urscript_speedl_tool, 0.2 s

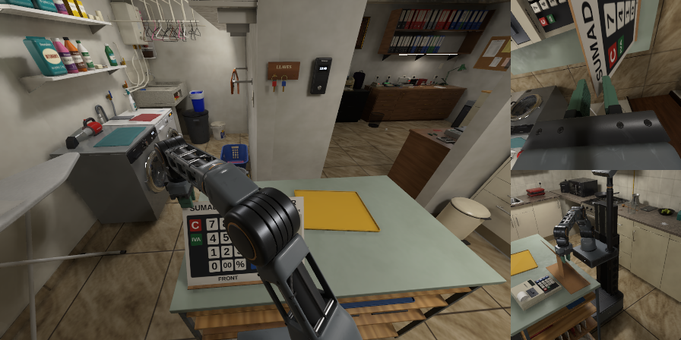R -225 425 430, 1 100 -1, 7 -1 -100, 23. Base. Camera 702, 0 57 82, 100 0 0

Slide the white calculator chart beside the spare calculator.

speedl(in_tool([-0.004, 0.000, -0.007, 0.00, 0.00, 0.00]), a=5)
rq_move(193)
set_base([0.000, 0.000, 0.00])
